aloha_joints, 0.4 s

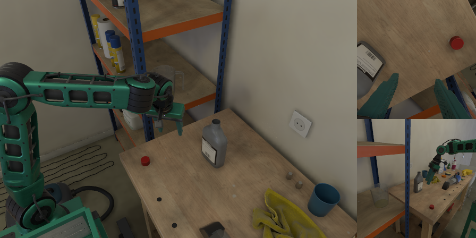R joints 68 12 -47 98 -50 57 -22, 233 -602 196, 20 -22 -95, 71 71 -1, 67. Camera -424 -280 924, 65 -35 -68, -50 -87 -2
[1.191, 0.202, -0.816, 1.710, -0.875, 0.988, -0.388, 0.52]

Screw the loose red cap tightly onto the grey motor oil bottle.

[0.903, 0.183, -0.948, 1.849, -0.637, 1.097, -0.943, 0.55]
